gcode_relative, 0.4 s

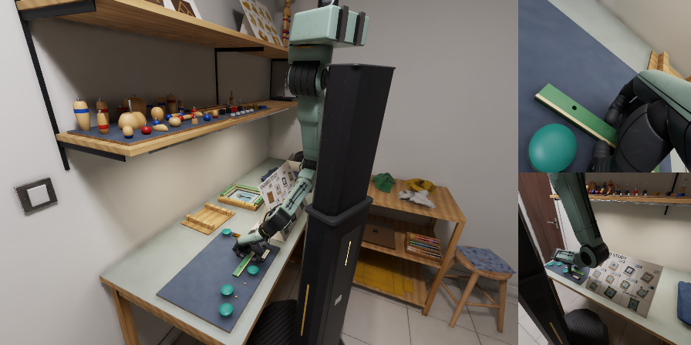R 140 209 10, 0 0 -100, 91 42 0, 16, tips 22 32 129, 23 80 131, 8 53 89, -13 48 79. Base. Camera -497 704 741, 70 -60 -38, -64 -77 3

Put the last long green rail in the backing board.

G91 G1 X-0.2 Y0.5 Z-3.2 A0.0 B0.0 C0.0 S9.7
M100 (thumb) 0.1 1.9 -0.4
M100 (index) 0.0 -4.2 -1.0
